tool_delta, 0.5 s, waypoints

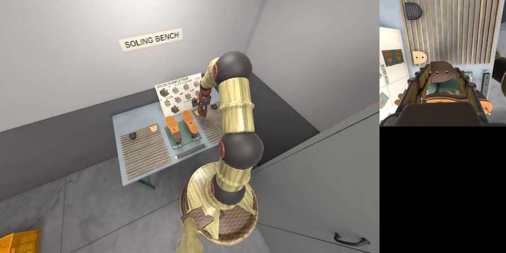R 105 806 639, 0 100 1, 41 0 -91, 62. Base. Camera 957, 0 85 53, 100 0 0

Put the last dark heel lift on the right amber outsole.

R402591444499499500494 B500500500
